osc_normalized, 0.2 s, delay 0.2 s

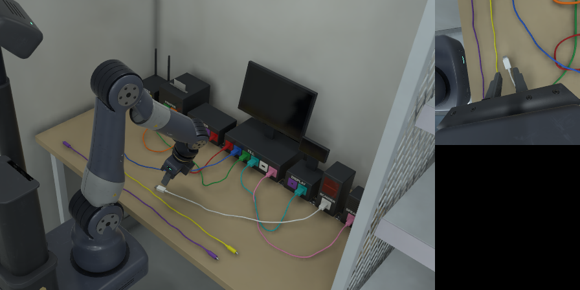R 357 30 866, -7 36 -93, 98 18 0, 27. Base. Camera -528 -834 1969, 62 48 -61, 66 -75 8

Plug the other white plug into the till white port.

[0.002, -0.002, -0.004, 0.000, 0.000, 0.000, 0.51, 0.000, 0.000, 0.000]
